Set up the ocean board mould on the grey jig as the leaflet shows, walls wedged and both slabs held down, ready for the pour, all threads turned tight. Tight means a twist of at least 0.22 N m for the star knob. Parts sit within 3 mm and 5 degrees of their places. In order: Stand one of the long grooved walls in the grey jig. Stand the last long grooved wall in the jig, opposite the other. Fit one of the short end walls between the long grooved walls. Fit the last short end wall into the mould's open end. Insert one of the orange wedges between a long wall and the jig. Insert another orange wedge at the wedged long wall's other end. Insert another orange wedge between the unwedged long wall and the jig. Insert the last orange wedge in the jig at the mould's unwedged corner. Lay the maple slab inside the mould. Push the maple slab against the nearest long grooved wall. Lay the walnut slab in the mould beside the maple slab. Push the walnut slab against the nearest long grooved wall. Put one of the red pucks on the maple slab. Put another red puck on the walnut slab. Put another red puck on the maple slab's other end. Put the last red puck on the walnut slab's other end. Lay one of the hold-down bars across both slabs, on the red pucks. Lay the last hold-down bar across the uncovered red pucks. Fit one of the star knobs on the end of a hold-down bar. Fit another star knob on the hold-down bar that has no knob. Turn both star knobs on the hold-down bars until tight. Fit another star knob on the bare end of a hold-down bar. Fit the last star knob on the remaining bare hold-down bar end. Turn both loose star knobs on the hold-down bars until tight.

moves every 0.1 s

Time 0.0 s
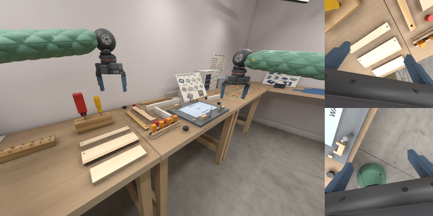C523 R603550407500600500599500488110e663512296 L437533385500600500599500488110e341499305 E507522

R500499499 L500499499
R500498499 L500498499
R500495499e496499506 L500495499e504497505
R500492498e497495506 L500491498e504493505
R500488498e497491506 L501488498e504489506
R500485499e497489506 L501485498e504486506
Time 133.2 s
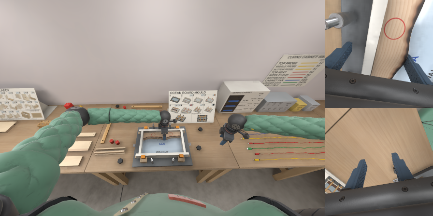C547 R601675341500600500465500406051e688558273 L502699368500600499503499400103e383613339 E500546

Le505498504
L499498498
L499498495
hold
L499499496
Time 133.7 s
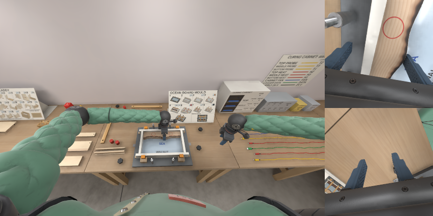C547 R601675341500600500465500406051e688558273 L502699367500600500503500400103e382612339 E500546

hold
hold
L499487499
L499476500
L497470504
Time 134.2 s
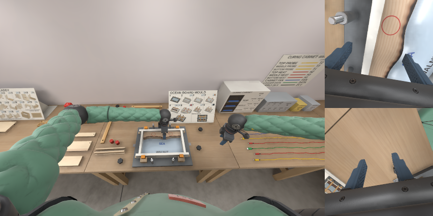C547 R601675341500600500465500406051e688558273 L502693367500600500503500400103e382610340 E500546

L494472510500499500496
L487478525
L480485539499499500482e496485505
L475491549e496485505
L472496554500498499486e498488504
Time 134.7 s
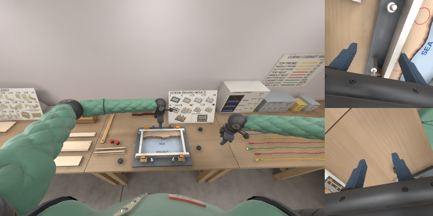C547 R601675341500600500465500406051e688558273 L494684383500600499505499400085e378602342 E500546

L469501553
L466504552501500500489
L463508551
L461510550501501500500
L460511547e504499503
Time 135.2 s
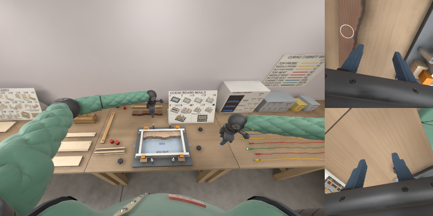C547 R601675340500600500465500406051e689558273 L474689413500600499505499400060e375599341 E500546

L459511546501501500500e507499505
L463509542501502500500e510501505
L469508534e511504504
L482504518e511504505
hold
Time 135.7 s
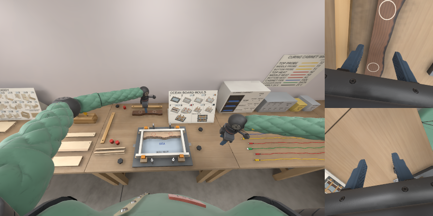C547 R601675340500600500465500406051e689558272 L460693429500600499503499400060e376599342 E500546

hold
L500498498
hold
hold
L501512499
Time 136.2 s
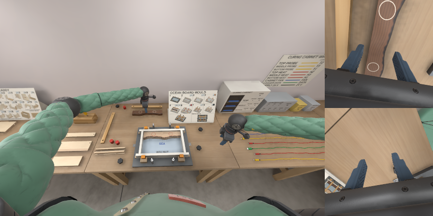C547 R601675340500600500465500406051e689558272 L460693430500600500503500400060e376598342 E500546

L502524499
L502528498
L500522499
L499513498
hold
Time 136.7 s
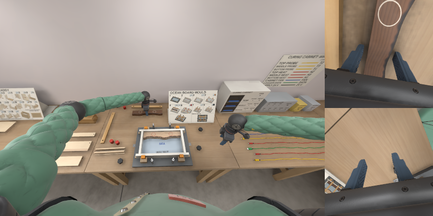C547 R601675340500600500465500406051e689558272 L461705429500600500503500400060e380605341 E500546

hold
L499498499501500500460
L499499499500500500460
L499499499500500500460
L499499499500500500460
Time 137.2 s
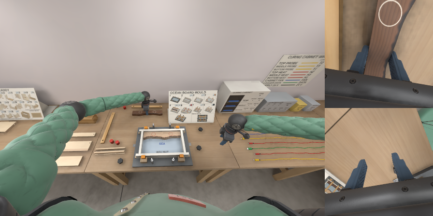C547 R601675340500600500465500406051e689558272 L461705429500600500503500400041e380605341 E500546

L499498499500500500460
hold
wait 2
L501483496500503500500e503492505
L504467491500507500500
L511455480501518500500
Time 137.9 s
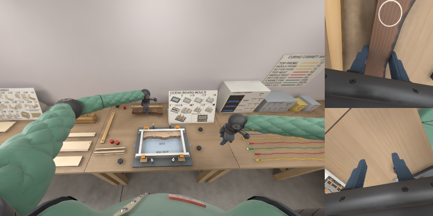C547 R601675340500600500465500406051e689558272 L462697427500600500495500400041e377601341 E500546

L516456468500528499500
L520459462500533499500
L520464461500535499500e494483503
L520472461500536499500e497484504
L519476461500536500500e498486504
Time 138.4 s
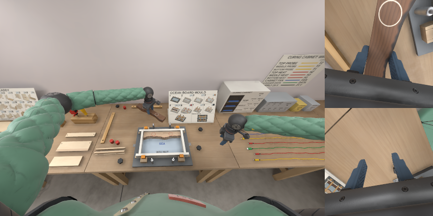C547 R601675340500600500465500406051e689558273 L472680410501600501443502418041e369591341 E500546

L518480460500536500500e499490503
L516482460501536500500e500491503
L515486459501536500500e501492503
L514490460501535500500e502494503
L513493461501535500500e504494504
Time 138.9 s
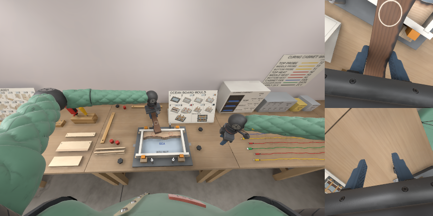C547 R601675340500600500465500406051e689558272 L482672387502600502403502477041e367585341 E500546

L513495461501535500500
L512498461501535501500
L512500462502535501500
L511502462502535501500
L511503461501536501500
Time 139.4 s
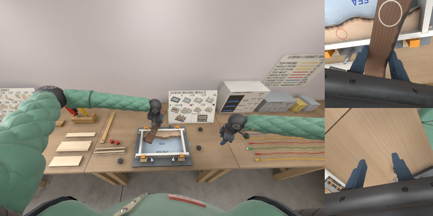C547 R601675341500600500465500406051e689558273 L488673368502600504409500541041e368582343 E500546

L512504460501536502500
L511505461500535502500e517495511
L511508461500536502500
L510510462499535502500
L510512462498535502500
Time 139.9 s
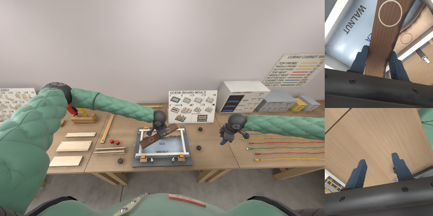C547 R601675341500600500465500406051e689558273 L495678348501600503452498588041e374581347 E500546

L509514462498535502500
L507516464498533501500
L505516469498528500500
L502509481499516500500
L500502493
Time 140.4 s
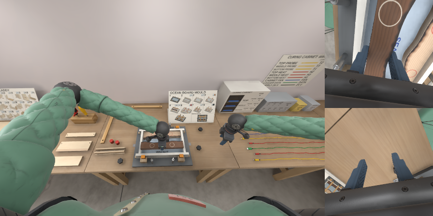C547 R601675341500600500465500406051e688558273 L498685334500600500497500600041e383582351 E500546

L499499499500501500500
hold
hold
L498501498500500502500
L498503498500500503500
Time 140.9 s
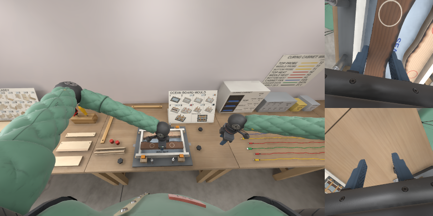C547 R601675341500600500465500406051e689558273 L498686334498600500497500600041e384582352 E500546

L498506499500500504500
L499506499500500504500
L501505499
L504503499
L502503499
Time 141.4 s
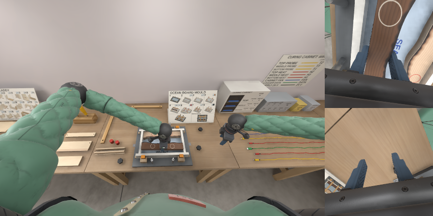C547 R601675341500600500465500406051e688558273 L499689334494600500497500600041e388584353 E500546

L500505499500500498500
L499507499500500497500
L499507499500499497500
L499504499
L499500499501500499500
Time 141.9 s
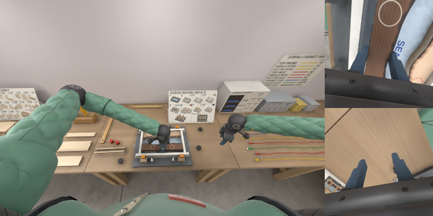C547 R601675341500600500465500406051e689558273 L499693334498600500497500600041e386587352 E500546

hold
hold
L499511498500500499500
L498521498500500498500
L498517499
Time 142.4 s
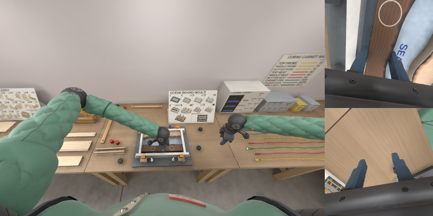C547 R601675341500600500465500406051e688558273 L498699334499600500497500600041e386590351 E500546

L499505499500500499500
hold
hold
L499500499500500500510
L499500499500500500508
hold
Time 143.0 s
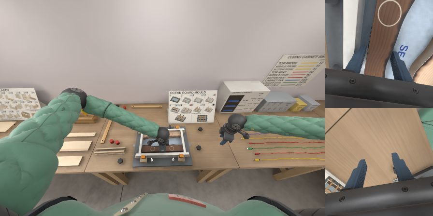C547 R601675341500600500465500406051e688558273 L498699335500600500497500600050e386590350 E500546

hold
hold
hold
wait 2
L499488499
L499478499
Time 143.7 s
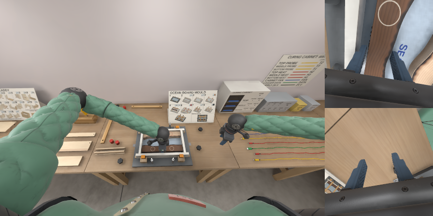C547 R601675341500600500465500406051e688558273 L498697334500600500497500600049e386590350 E500546

L499473498
L499477499
L499486499
L499494499500500500518
L499498495
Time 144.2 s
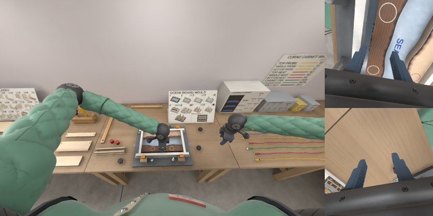C547 R601675341500600500465500406051e688558273 L498689334500600500497500600057e384585351 E500546

L499499491500500500537
L499499488
L499499489
L500499492
hold
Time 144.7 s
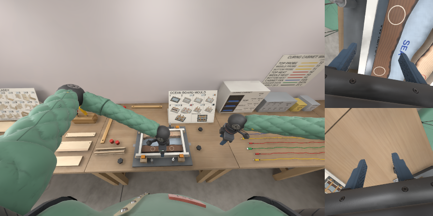C547 R601675341500600500465500406051e688558273 L499689330500600500497500600086e385586351 E500546

L499499499
L499502500
L499515499
L499528497
L499525492
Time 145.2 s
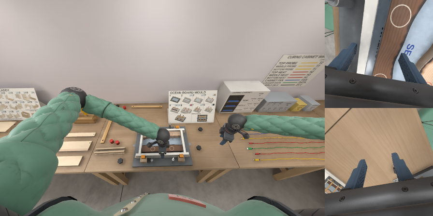C547 R601675341500600500465500406051e688558273 L498697329499600500497500600086e386590351 E500546

L499512488
L500502485
L499500485
L499499490
hold
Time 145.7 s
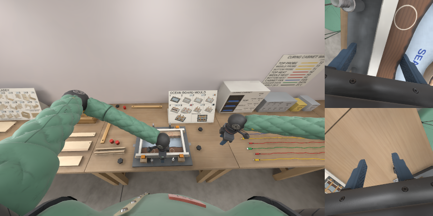C547 R601675341500600500465500406051e688558273 L499699324500600500497500600086e387593350 E500546

L499499500
L499499503
hold
hold
hold
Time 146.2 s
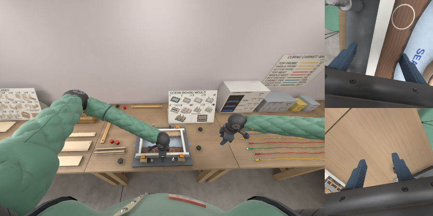C547 R601675341500600500465500406051e688558273 L499699325500600500497500600086e387593350 E500546

L499484500
L498470500500499500500
L491467502501494500500
L481473504500487500500
L466480508500478499500
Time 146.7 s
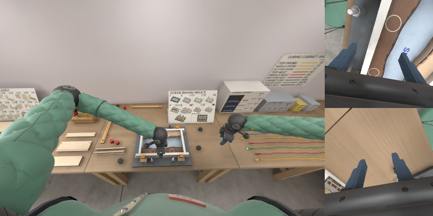C547 R601675341500600500465500406051e688558273 L493686327500600500484500599086e380586349 E500546

L454487512500470499490
L447492514500465500500
L446495514500464500481
L447497513500464500500
L448499513500466500491
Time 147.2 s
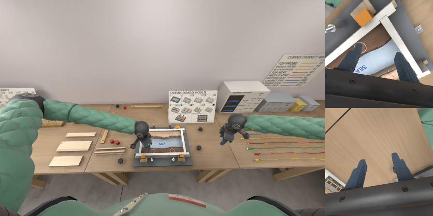C547 R602675341500600500465500406051e689558273 L467683334501600500429500570058e352584331 E500546

L447500513500465501500
L446501513500465501491
L446501513500465500500
L447503513500466500500
L447505513501466500500
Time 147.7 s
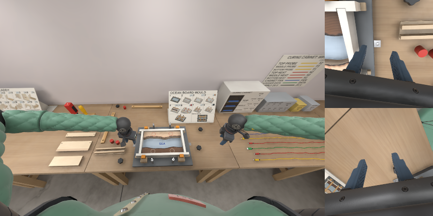C547 R602675341500600500465500406051e689558273 L440685342500600500401500514049e330581308 E500546

L446508514501465500500
L446511514500464500500e480495468
L449513512500466500497e485495474
L453513512500469501500
L460511510500474501500
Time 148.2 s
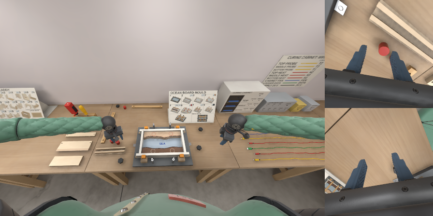C547 R602675341500600500465500406051e690558274 L413691349500600500411500454049e319578289 E500546

L478506505500486500500
L492501501501495500500
L500499499
hold
hold
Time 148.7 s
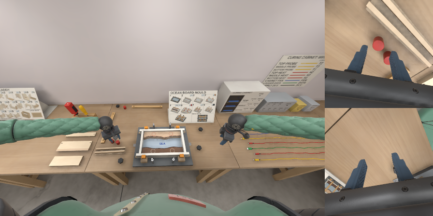C547 R602675341500600500465500406051e690558274 L410692350500600500415500447046e318578286 E500546

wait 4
L500499499
hold
hold
L500512499
L500525499
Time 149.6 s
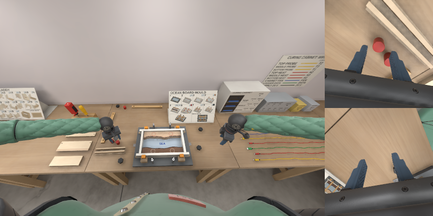C547 R602675341500600500465500406051e689558274 L410696350500600500415500447046e318579287 E500546

L500530499
L499525500
L500515499
L500505499
hold
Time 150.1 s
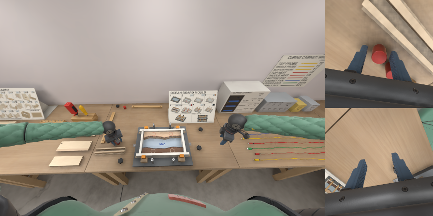C547 R602675341500600500465500406051e690558273 L410705350500600500415500447046e321584289 E500546

L499498498500500500460
L500498499500500500460
L500499499500500500460
L500499499500500500490
L499499499500500500490
L499499499500500500490
hold
